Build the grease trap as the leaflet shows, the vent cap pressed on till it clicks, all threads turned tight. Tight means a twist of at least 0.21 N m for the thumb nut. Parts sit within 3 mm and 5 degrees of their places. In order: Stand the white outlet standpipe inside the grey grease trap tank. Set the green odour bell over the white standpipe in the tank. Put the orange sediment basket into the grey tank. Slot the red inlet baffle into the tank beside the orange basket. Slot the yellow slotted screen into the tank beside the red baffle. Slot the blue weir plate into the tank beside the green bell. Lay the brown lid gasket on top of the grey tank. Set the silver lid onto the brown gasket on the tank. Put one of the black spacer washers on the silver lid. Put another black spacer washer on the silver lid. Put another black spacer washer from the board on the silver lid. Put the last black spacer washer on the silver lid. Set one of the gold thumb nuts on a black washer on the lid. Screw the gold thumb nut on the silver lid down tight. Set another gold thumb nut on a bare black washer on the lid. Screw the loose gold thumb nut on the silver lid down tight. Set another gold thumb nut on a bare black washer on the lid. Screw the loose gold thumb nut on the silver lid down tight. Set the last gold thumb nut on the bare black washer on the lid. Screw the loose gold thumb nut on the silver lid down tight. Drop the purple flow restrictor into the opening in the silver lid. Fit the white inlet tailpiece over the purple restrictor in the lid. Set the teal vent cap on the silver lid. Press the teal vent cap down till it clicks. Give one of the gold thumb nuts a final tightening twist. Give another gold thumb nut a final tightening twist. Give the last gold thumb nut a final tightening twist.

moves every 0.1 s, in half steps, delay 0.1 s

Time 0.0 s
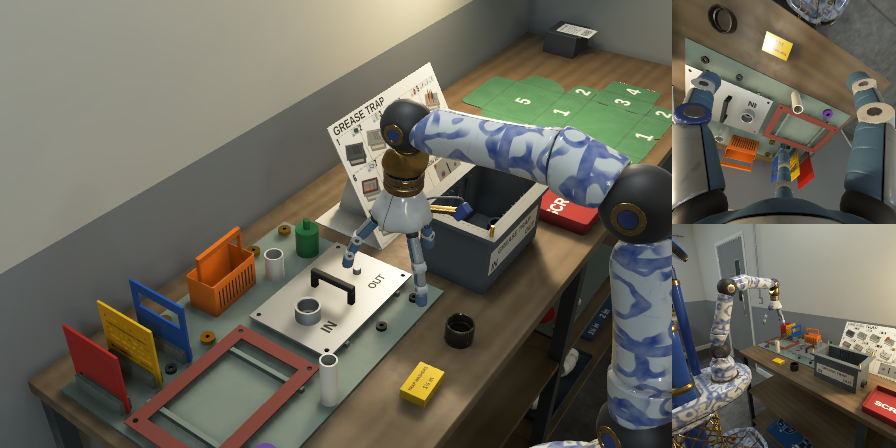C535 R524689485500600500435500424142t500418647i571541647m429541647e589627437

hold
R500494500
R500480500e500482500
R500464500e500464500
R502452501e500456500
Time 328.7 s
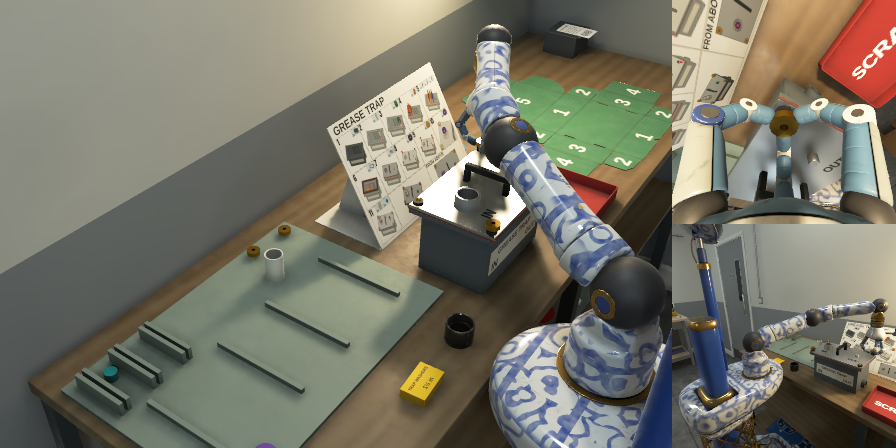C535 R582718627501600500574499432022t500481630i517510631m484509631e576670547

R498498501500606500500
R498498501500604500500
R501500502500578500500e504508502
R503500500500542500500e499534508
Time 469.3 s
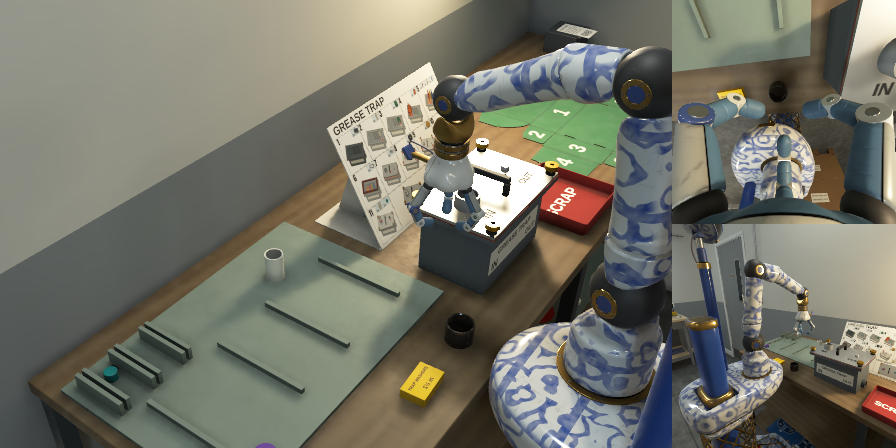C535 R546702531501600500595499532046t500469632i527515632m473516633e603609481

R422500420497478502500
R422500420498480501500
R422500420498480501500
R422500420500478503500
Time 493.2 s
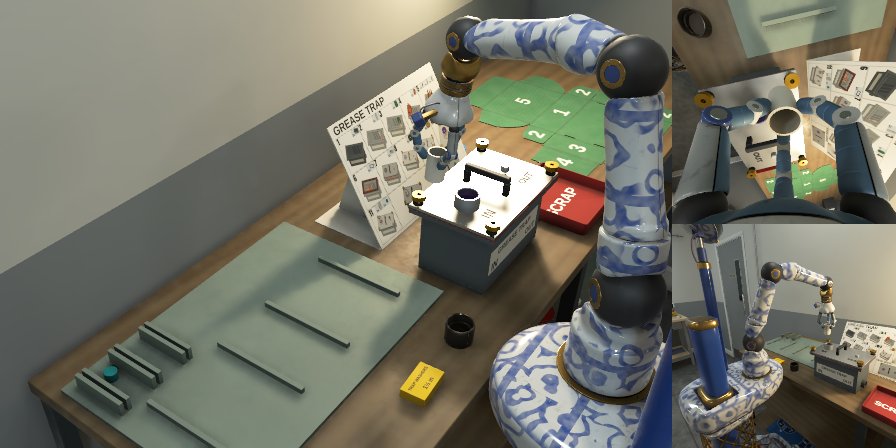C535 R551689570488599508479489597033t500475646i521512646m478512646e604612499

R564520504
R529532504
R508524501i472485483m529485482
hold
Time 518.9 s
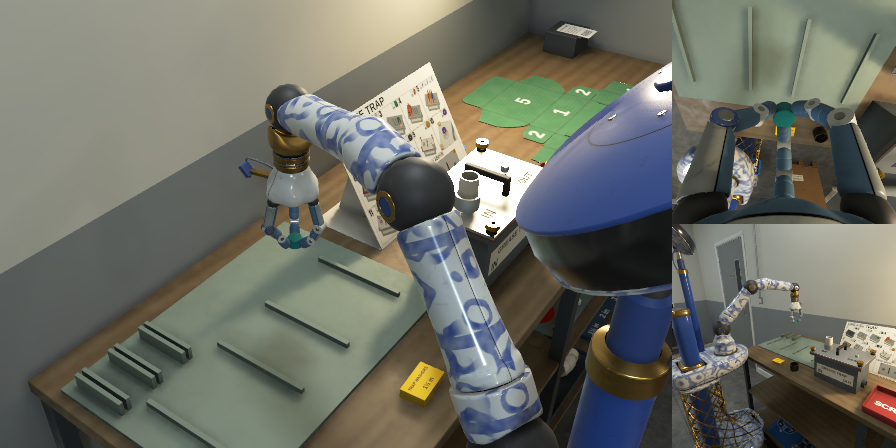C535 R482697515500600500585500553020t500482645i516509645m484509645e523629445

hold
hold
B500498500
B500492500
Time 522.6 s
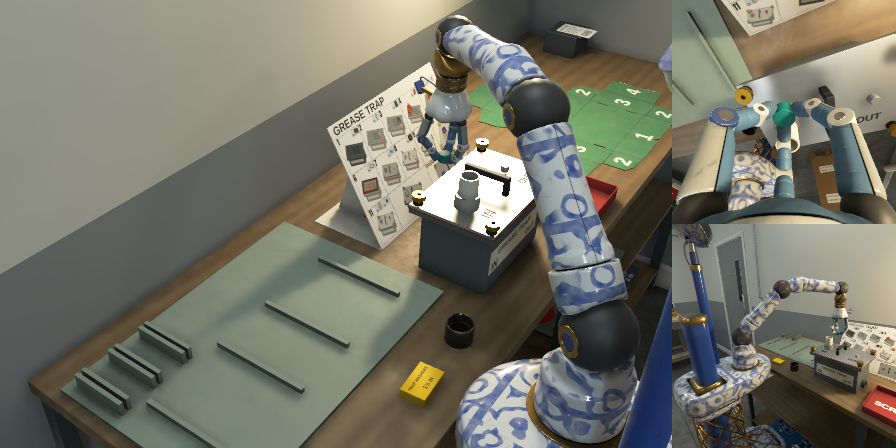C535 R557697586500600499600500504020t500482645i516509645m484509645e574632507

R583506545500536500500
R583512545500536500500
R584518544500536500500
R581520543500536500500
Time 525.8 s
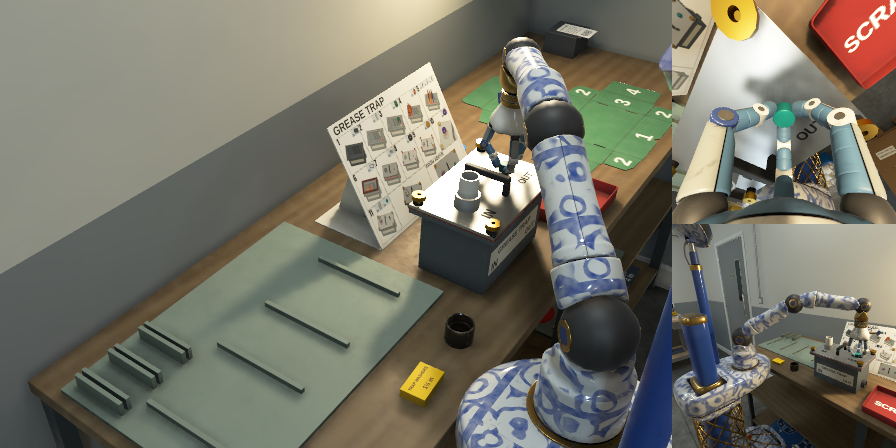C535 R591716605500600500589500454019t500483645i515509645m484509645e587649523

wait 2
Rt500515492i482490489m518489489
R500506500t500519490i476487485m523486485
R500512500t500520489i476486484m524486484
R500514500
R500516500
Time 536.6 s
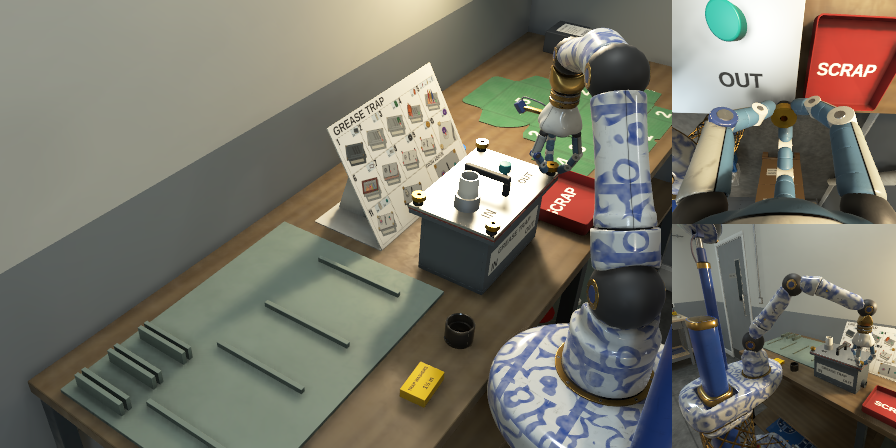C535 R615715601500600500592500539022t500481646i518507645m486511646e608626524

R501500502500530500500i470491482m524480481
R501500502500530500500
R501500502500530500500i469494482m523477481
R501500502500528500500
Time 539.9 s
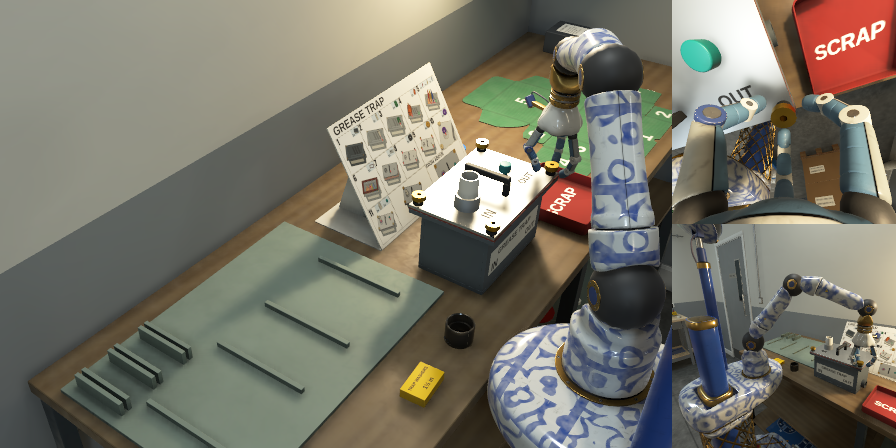C535 R615715601500600500600500503047t500468647i527516647m473516647e606626525

R500490500
R497480502
R484468511500494500500
R466458524500484500500
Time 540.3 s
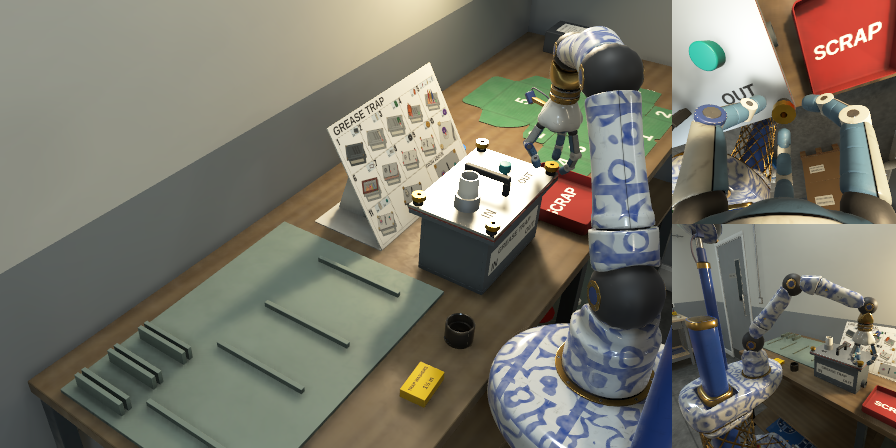C535 R615712602500600500600500504047t500468647i527516647m473516647e605626524

R445460541500474500500
R428470555500468500500
R421486562500464500500
R419502562500464500500
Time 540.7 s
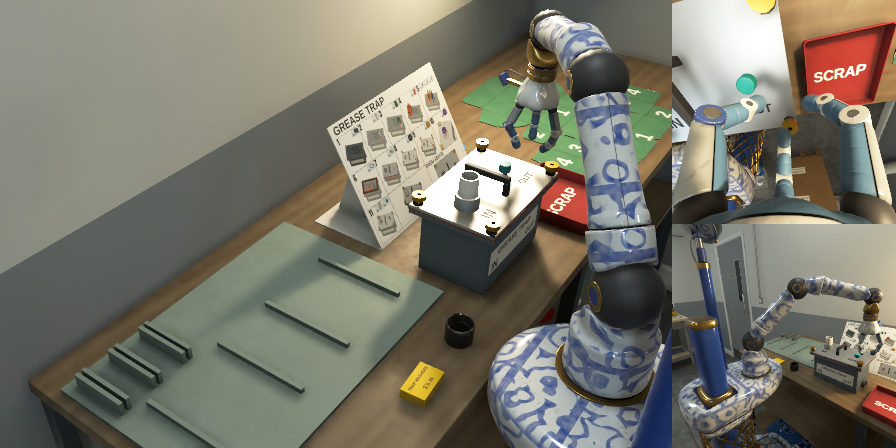C535 R602704611500600500597500524047t500468647i527516647m473516647e602630529

R424518558501466502500
R430530556501468502500
R443532544501474502500
R458524531502482499500
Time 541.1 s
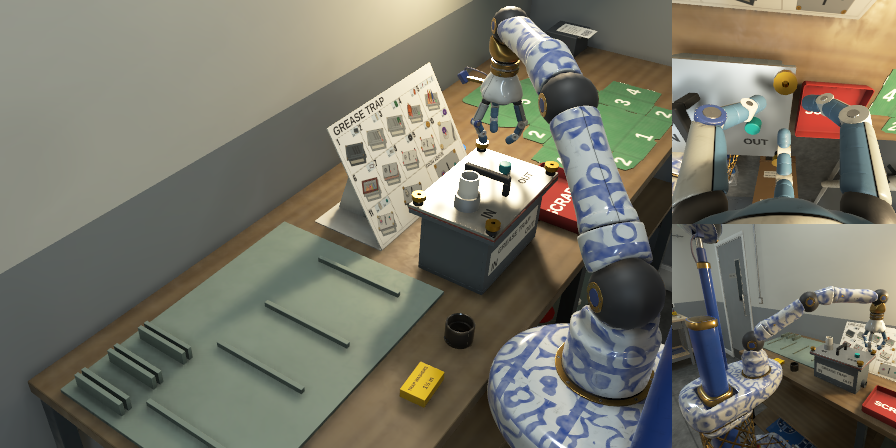C535 R586708624500600499588500547047t500468647i527516647m473516647e597646542

R478512518502490499500
R492504506501496502500
hold
R502498499
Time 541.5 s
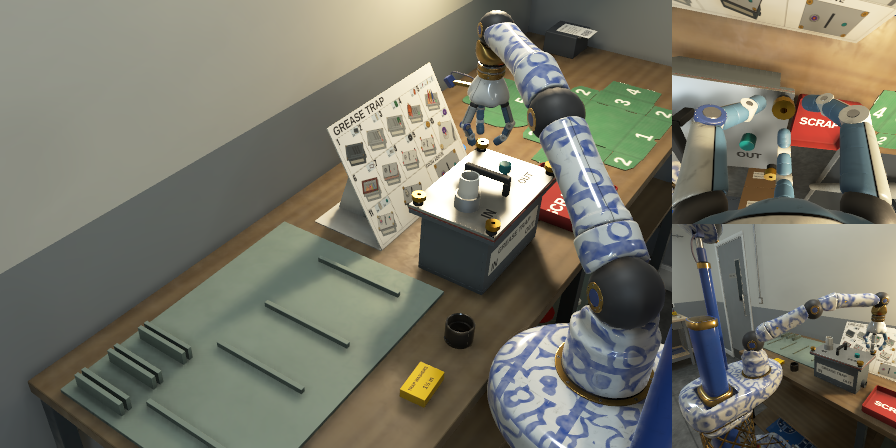C535 R582711627500600500585500553047t500468647i527516647m473516647e594655547

R500500500t500503500i498499500m502499500
R500508500t500508500i493496500m507496500
R502516499t500512500i490494500m510494500
R502518499t500512500i490494500m510494500
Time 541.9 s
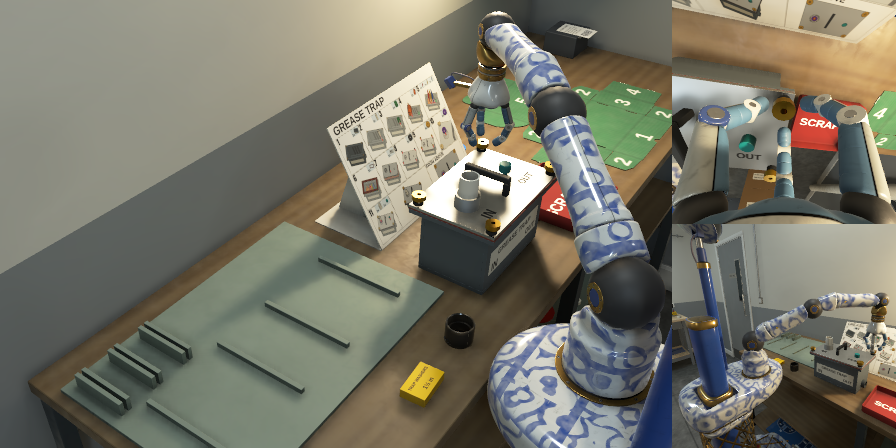C535 R582712627500600500585500553038t500474647i524514647m476514647e595655546

R500516500t500503500i495497500m505497500
R501510502t500505497i493496496m507496496
R501506502500502500500t500513493i483490490m516491490
Rt500522488i475485483m525486483
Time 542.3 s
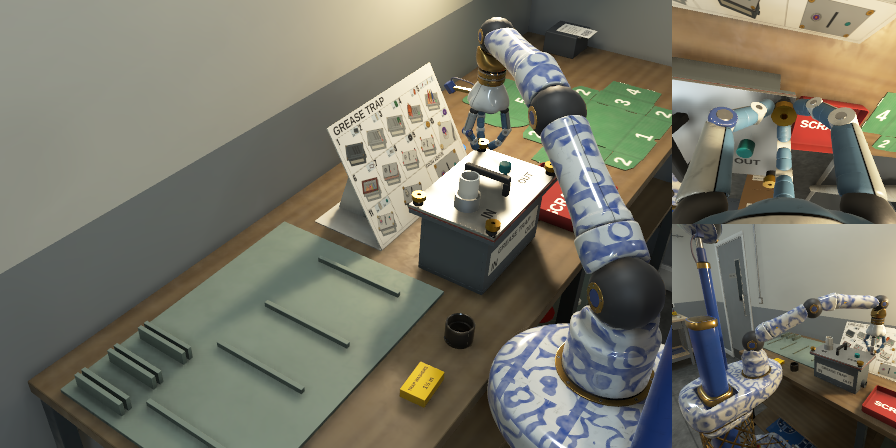C535 R582715627500600500585500553024t500479646i518510646m483509646e594654546

R500502500500504500500t500522488i475485483
R500502500500506500500t500519490i478487486m521488487
R501500502500508500500t500520490i476486485m522488486
R501500502500516500500t500521489i475485483m524487484
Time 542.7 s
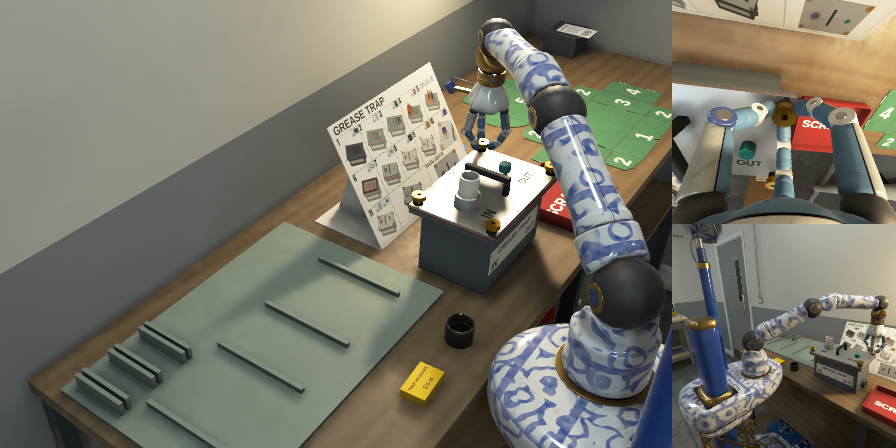C535 R582715627500600500587500550022t500481645i517510645m484509645e594654546

R501500502500526500500
R501500502500530500500m523487485
R501500502500530500500
R500500503500530500500i472488483m520485486
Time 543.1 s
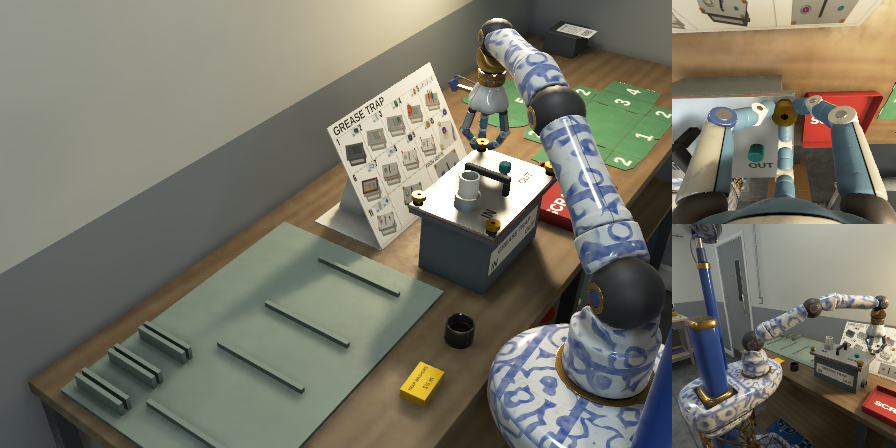C535 R582715626500600500594500533022t500481645i519508645m486510645e594654546

R501500504500530500500
R501500504502524499500i471490483m518483486
R501500504502516499500
R501500504500512500500
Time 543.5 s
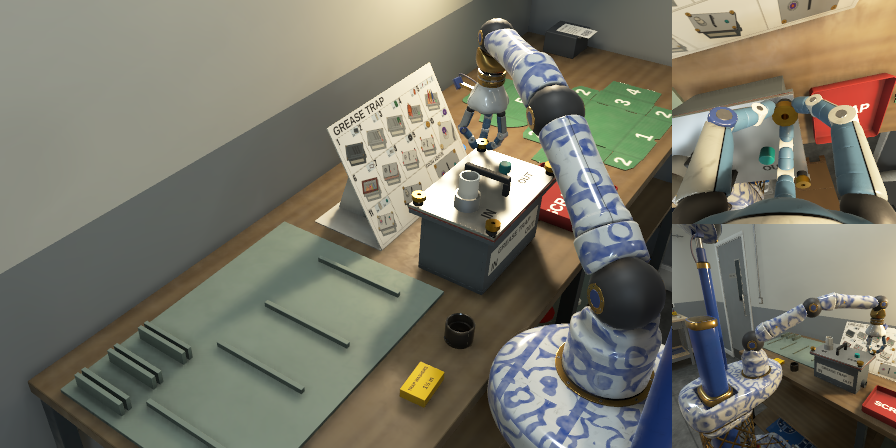C535 R582715626500600500599500516022t500481645i520507645m487511644e593654546

R501500504500512500500i470491482m517482486
R501500504500512500500
R501500504500512500500
R502500503500512500500
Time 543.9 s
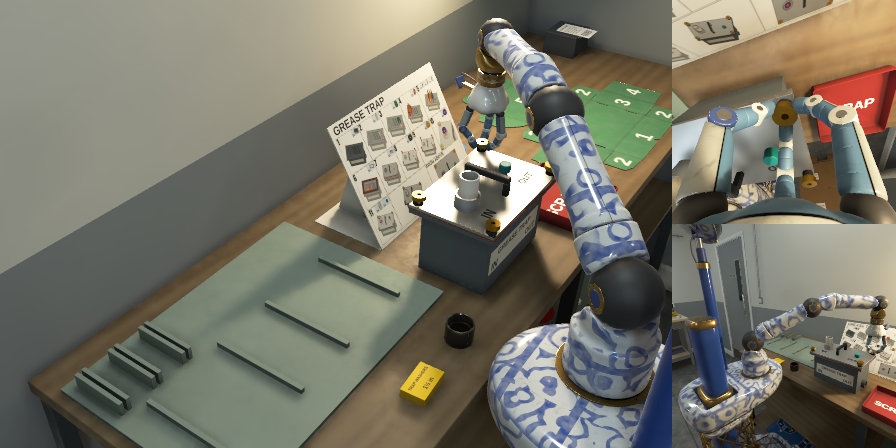C535 R582715626500600500600500509022t500481645i519508645m487510645e593654546

R502500503500512500500i470491482m517481486
R502500503500512500500
R502500503500512500500
R502500503502512499500
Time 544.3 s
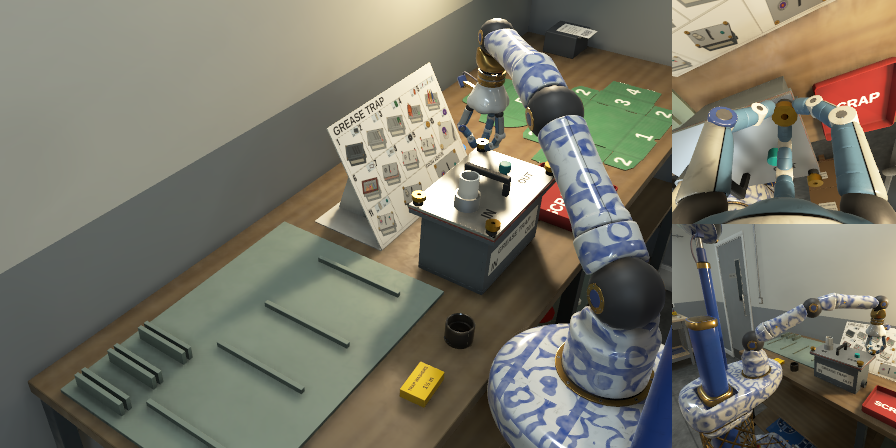C535 R582715626500600500600500502022t500481645i519508645m486509645e593654546

R502500503502514499500
R502500503500522500500
R502500503499526498500
R502500503499522498500
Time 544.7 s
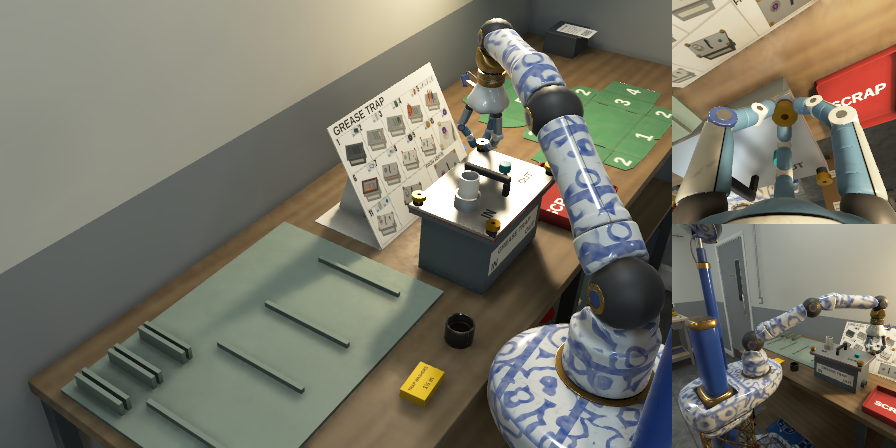C535 R582715626500600500600500491022t500481645i519508645m486509644e593654545

R501500502500496500500t501521489i469493482
hold
hold
Rt501520489
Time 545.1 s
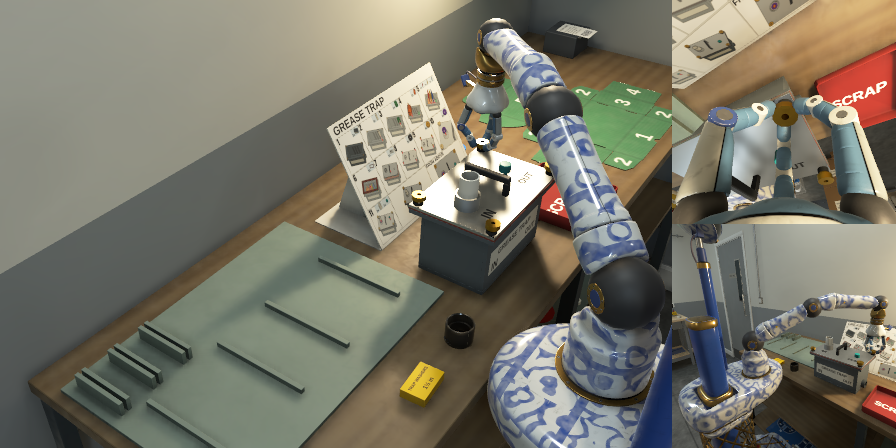C535 R582715626500600500600500491021t500481645i519509645m485508644e593654546

hold
Rt501515493i478491488m514488491
Rt500505498i491498497m505495498
Rt500499500i500501500m499500500
R501500502t500499500i500501500m499500500
Rt500499500i501501500m498500500
Rt500499500i501502500m498501500
Rt500495500i504504500m494503500
Rt500490500i506506501m491506501
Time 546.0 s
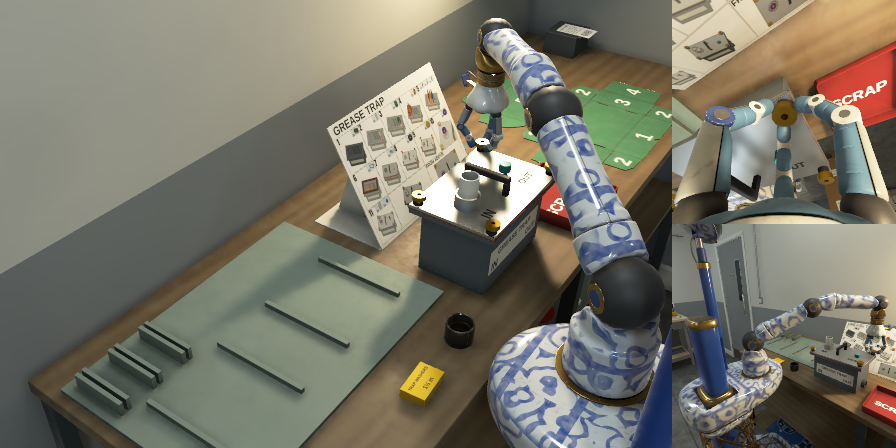C535 R582715626500600500600500490028t500477646i522510646m482510645e593654546

Rt500490500m491505501
Rt500495500
hold
Ri501501500
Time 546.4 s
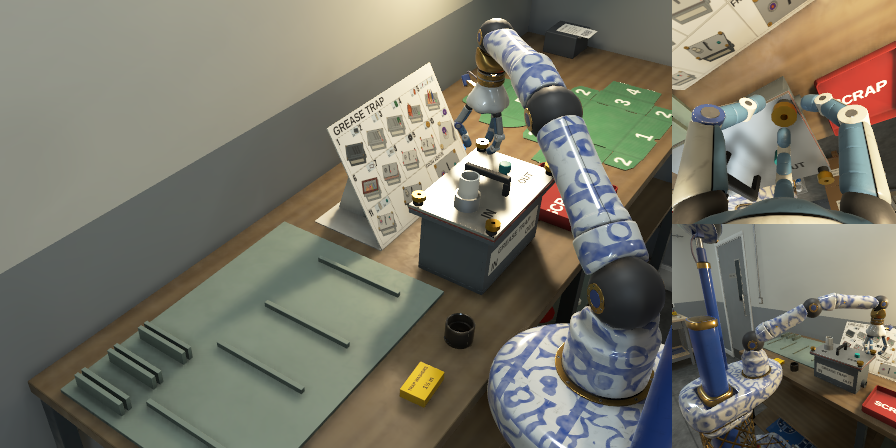C535 R582715626500600500600500490047t500468646i527515647m473515646e593654546

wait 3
R500498500
hold
hold
R500496500
R500486500
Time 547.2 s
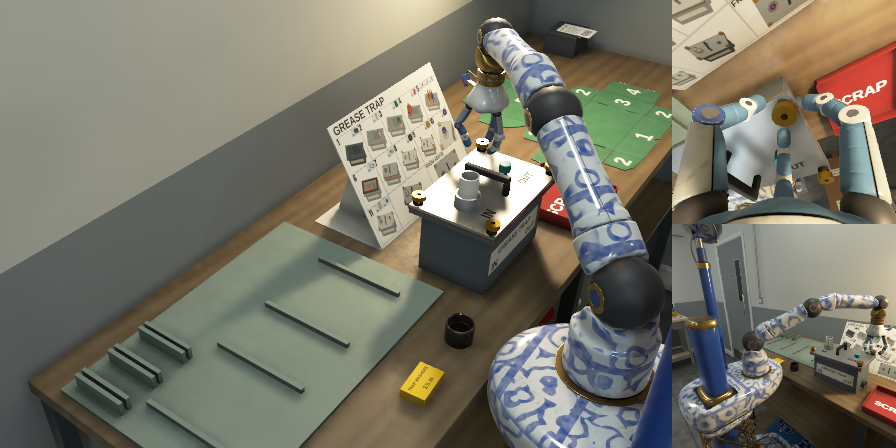C535 R582715626500600500600500490047t500468646i528516647m473515646e593654546

R499474496500498500500
R485460479500490500500
R470452460500478500500
R458452447500470500500
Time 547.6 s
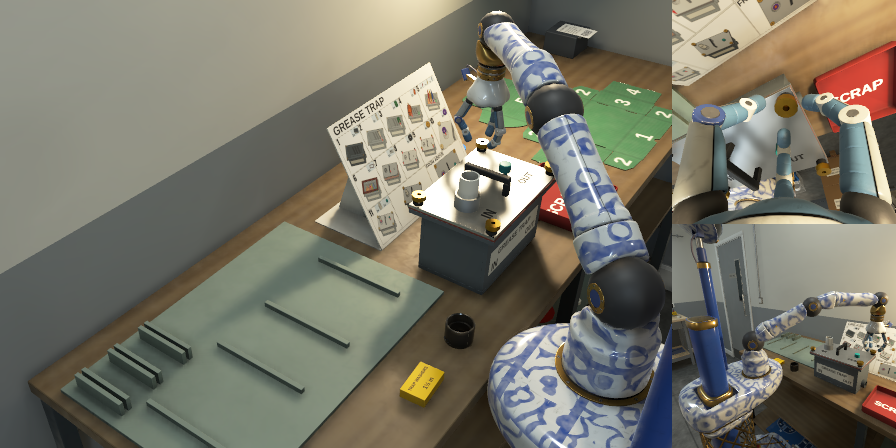C535 R581709625500600500600500493047t500468646i528516647m473515646e592651544

R452458438500464500500
R449468433500462500500
R449476433500462500500
R447486435498462501500
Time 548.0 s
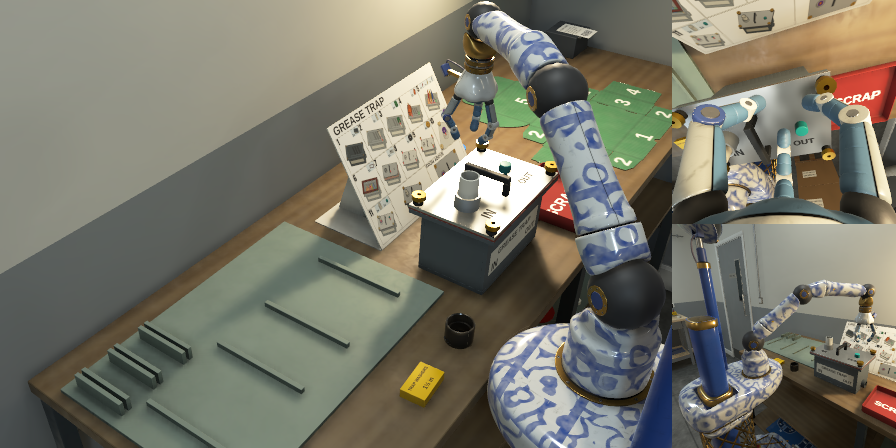C535 R571701612500600501598500519047t500468646i528516647m473515646e589636532

R448492436497464500500
R451496437499464498500
R450498435500464500500
R449498433500462500500
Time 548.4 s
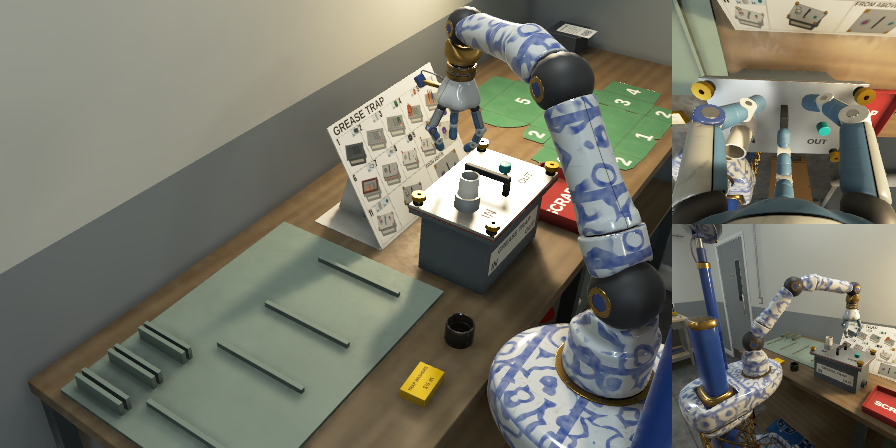C535 R560699598500600500589500545047t500468646i528516647m473515646e586628521

R448498436498462501500
R447500435498462501500
R449504438500464500500
R456524443499468498500
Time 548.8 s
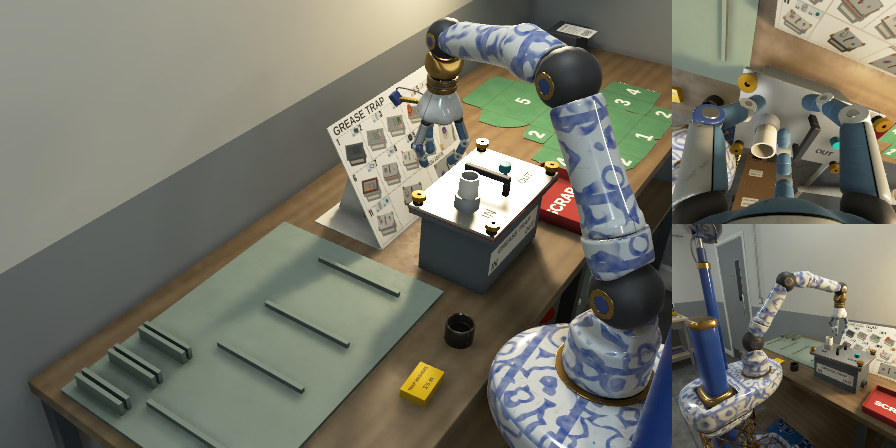C535 R548699584499600501573500569047t500468646i528516647m473515646e586622512

R464544455498474501500
R480554475498486501500
R493552490
R499532498500500500500
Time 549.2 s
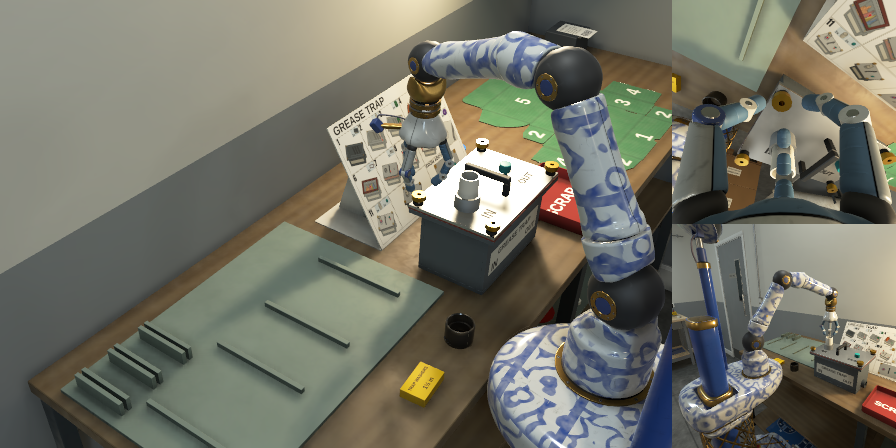C535 R541707574500600500558500581047t500468646i528516647m473515646e584621509

R501510502
hold
hold
R502508499t500502501i497499500m502499501
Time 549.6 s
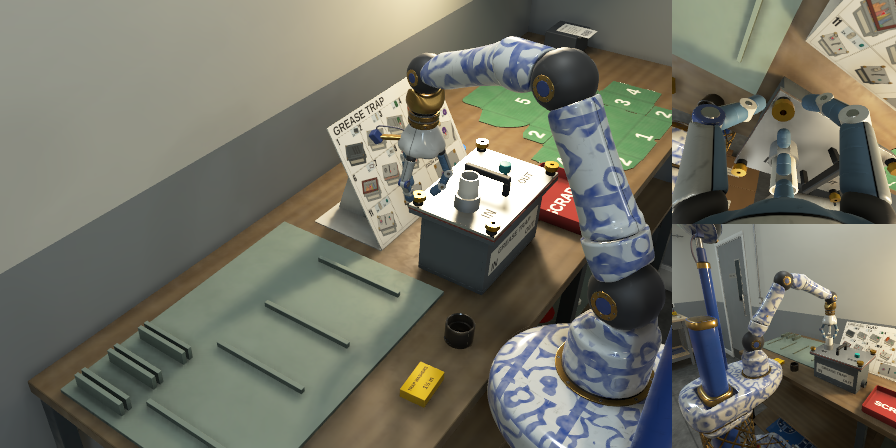C535 R541711574500600500558500581047t500468646i528516647m473515646e583621510

R506516498t500507501i492496500m507496501
R504518499t500511500i489494500m510494500
R503516500t500513500i489494500m512494500
R500510500t500503499i496498498m505498498
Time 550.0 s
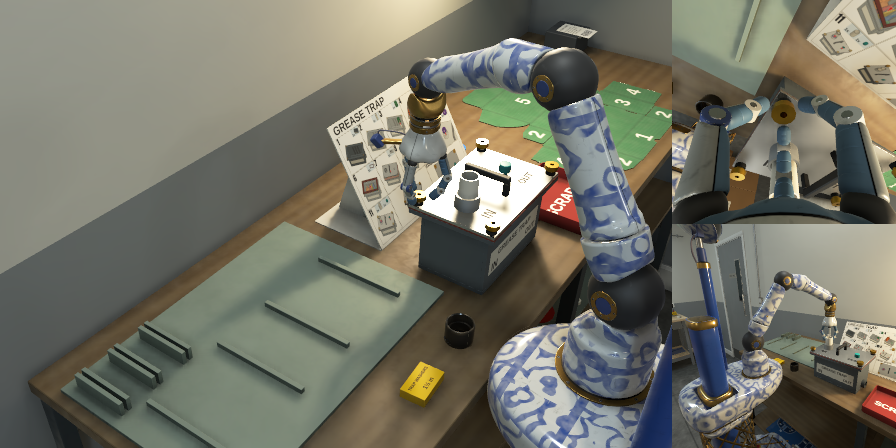C535 R541714574500600500558500581034t500475647i522512647m478512647e583622510

Rt500510495i487493493m513493493
R500502500500502500500t500518491i478487486m522486486
R500500500500504500500t500523488i473484481m527484481
R500498500500506500500i474484482m526484482
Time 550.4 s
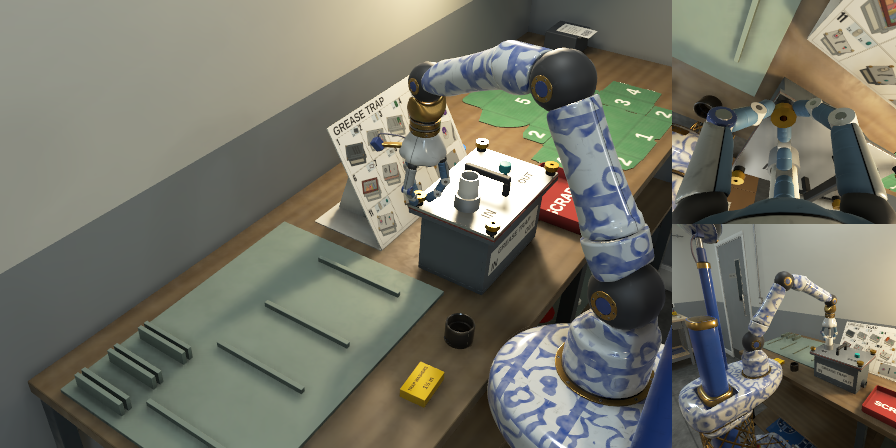C535 R541715574500600500559500581023t500480646i516510646m484510646e583622510

R500498500500510500500
R500498500500518500500
R500498500500524500500m524483483
R498498501500528500500
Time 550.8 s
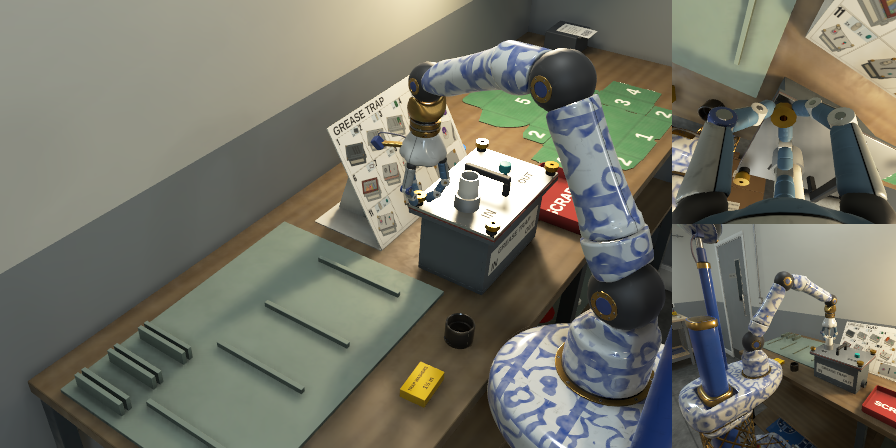C535 R541715574500600500565500576022t500480646i517509645m486511645e583622510

R498498501500530500500i472487482m522481483
R498498501500530500500
R498498501500530500500m520478483
R497498502500524500500
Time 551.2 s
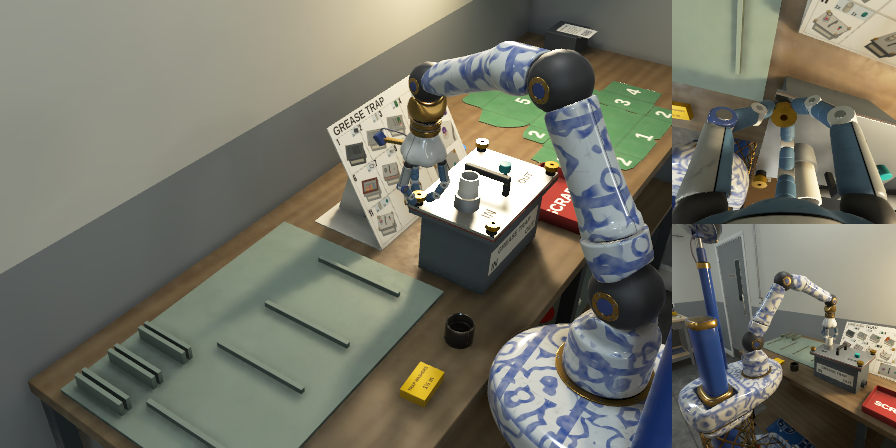C535 R542715574500600500579500561022t500480646i519507646m488513645e582622510

R497498502501516502500i469491482m518476483
R498498504503512500500
R498498504502512499500i468493482m518475483
R498500501500500500500
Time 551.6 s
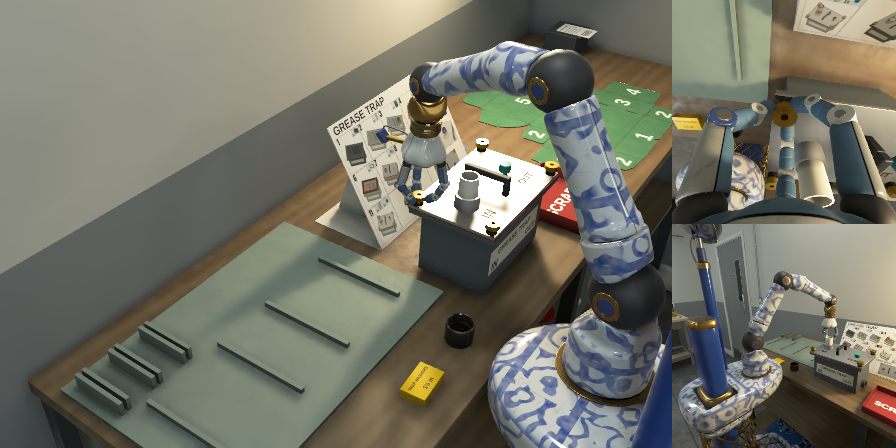C535 R542715573500600500586500550022t500480646i520506646m488512645e581622509

Ri467493481m519480484
hold
hold
Rt501521488i466494481
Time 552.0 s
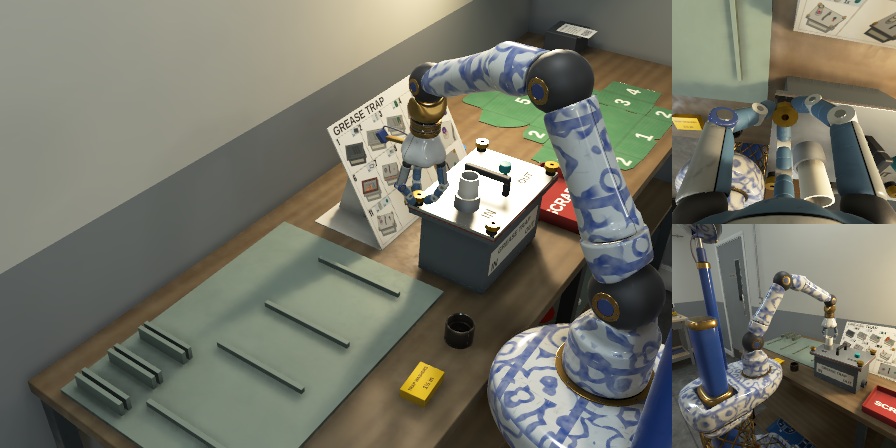C535 R542715573500600500586500551021t500481646i520506646m486508645e581622509

R500500500500500500500
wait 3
Rt501520489i467493481m520484485
Rt501510495i484495493m510491494
R501500502t500499500i499500500m500499500
R500500503500504500500i500501500m499500500
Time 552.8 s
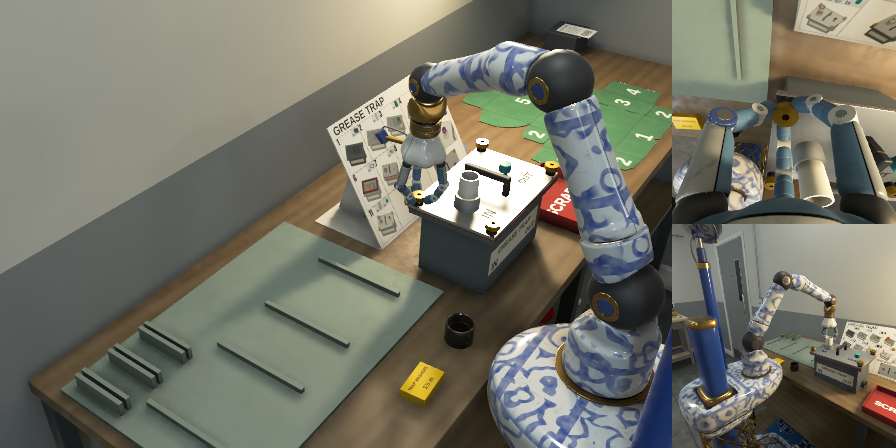C535 R542715573500600500585500552022t500481645i521507646m486508645e581622509

R500500503t500499500i500502500m498500500
Rt500499500i501502500m498500500
Rt500498500i502502500m498501500
Rt500490500i506506500m490506500
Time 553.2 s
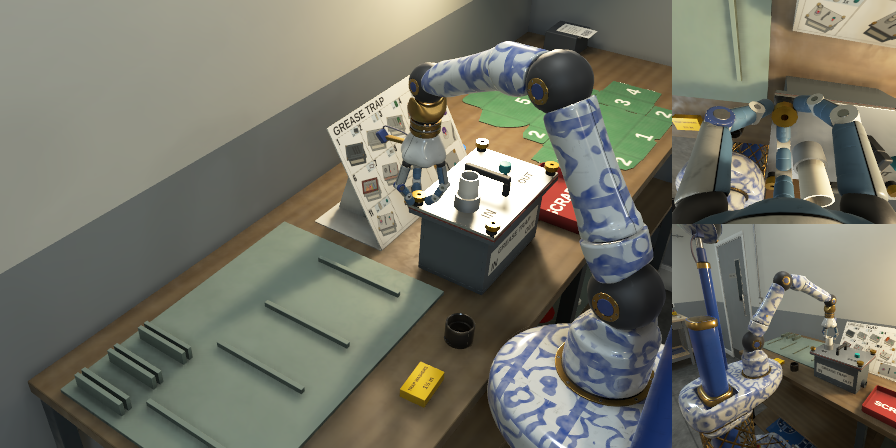C535 R542715573500600500586500551028t500478646i522508646m483509645e581622509

Rt500488500i505506500m490506501
Rt500493500i504505500m492505501
Ri502503500
hold
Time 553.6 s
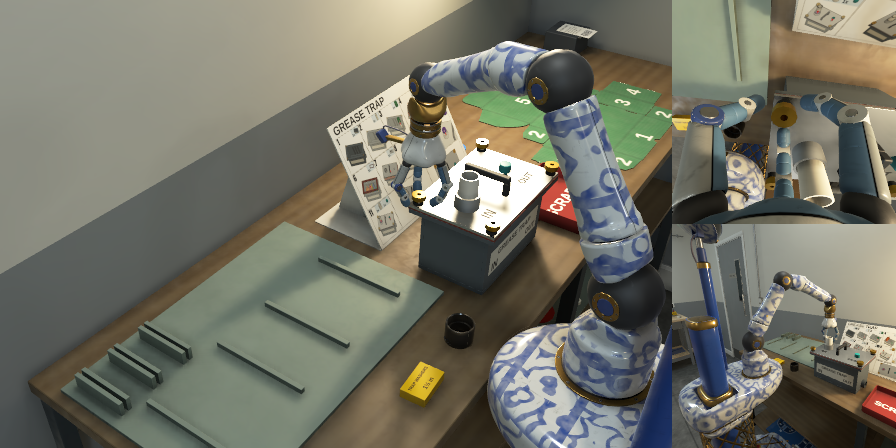C535 R542715573500600500586500551047t500467646i527514646m473515646e581622509

hold
R500498500i500501500
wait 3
R500494500
R500486500
R502474489500498500500
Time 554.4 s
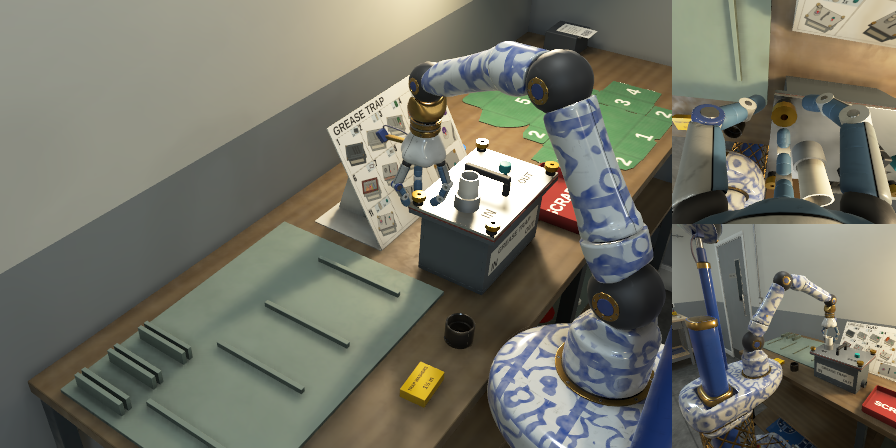C535 R542714573500600500586500551048t500468646i528516647m473515646e581622509

R508462473500496500500
R517458447500492500500
R524464422500488500500
R540476414499484498500
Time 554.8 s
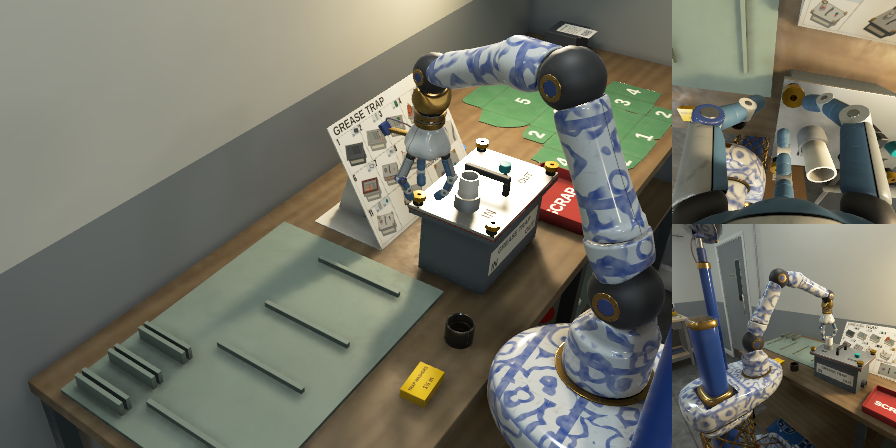C535 R543707568499600501585500553048t500468646i528516647m473515646e585617503

R562488420499482498500
R575494429497482500500
R580498432497482500500
R581510451499484498500
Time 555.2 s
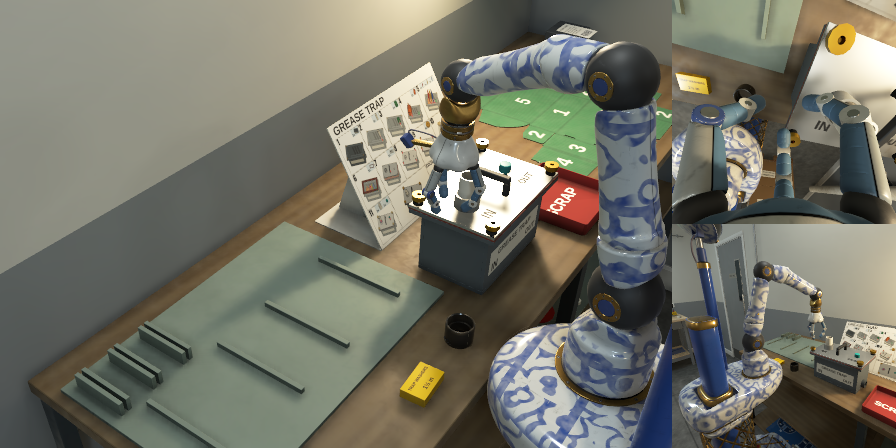C535 R555704550499600501577500564048t500468646i528516647m473515646e598610487

R579524481499486498500
R566530507
R544530525
R523522523
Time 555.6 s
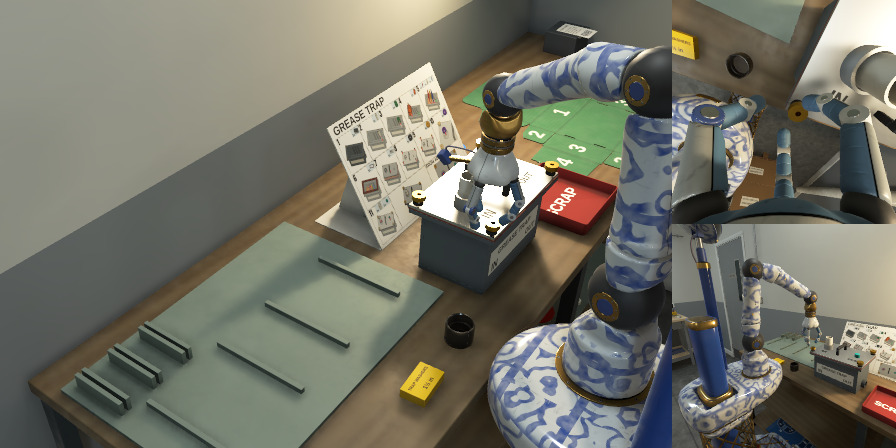C535 R571708545499600500570501571048t500468646i528516647m473515646e605608480

R510510510500498497500
hold
R500500500500500500500
hold
